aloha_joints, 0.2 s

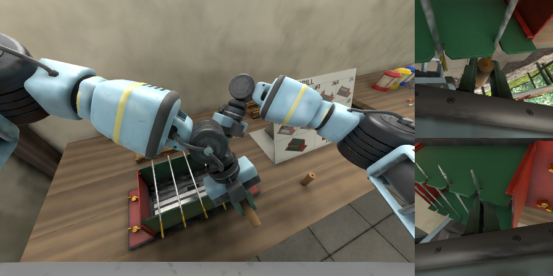R joints 110 21 -83 79 121 -93 -149, 468 -36 121, -53 33 -78, 31 -78 -54, 4. L joints 135 11 -111 113 -56 39 99, 311 -97 113, -33 -46 -82, 34 -87 35, 21. Torso joints 396. Base. Head 0 47. Camera 198 0 480, 69 0 -73, 0 -100 0
[2.352, 0.192, -1.932, 1.979, -0.976, 0.683, 1.719, 0.19, 1.927, 0.370, -1.446, 1.370, 2.114, -1.628, -2.601, 0.03, 0.396, 0.000, 0.000, 0.000, 0.000, 0.813]

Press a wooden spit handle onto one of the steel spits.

[2.347, 0.195, -1.932, 1.972, -0.974, 0.690, 1.710, 0.00, 1.926, 0.370, -1.446, 1.373, 2.114, -1.625, -2.599, 0.00, 0.396, 0.000, 0.000, 0.000, -0.002, 0.811]
